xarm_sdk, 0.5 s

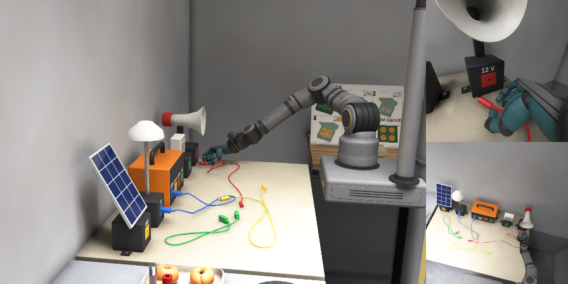R 605 -186 3, 51 49 -71, 69 -72 0, 10, tips 14 23 91, 14 56 92, 5 37 62. Base. Camera 322 1693 579, 13 -96 -25, -99 -14 1
arm.set_servo_cartesian([605.3, -186.2, 3.0, -180.0, -45.0, 44.0])
arm.set_gripper_position(106)
arm.move_thumb(14.4, 23.5, 90.7)
arm.move_index(14.3, 55.8, 91.8)
arm.move_middle(5.2, 36.5, 62.3)
base.move(0.0, 0.0, 0.0)

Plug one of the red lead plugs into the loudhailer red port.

arm.set_servo_cartesian([608.4, -188.4, 5.4, -180.4, -44.6, 50.3])
arm.set_gripper_position(108)
arm.move_thumb(14.2, 23.3, 90.8)
arm.move_index(14.0, 55.9, 91.8)
arm.move_middle(5.4, 36.6, 62.9)
base.move(0.2, 0.1, 0.0)
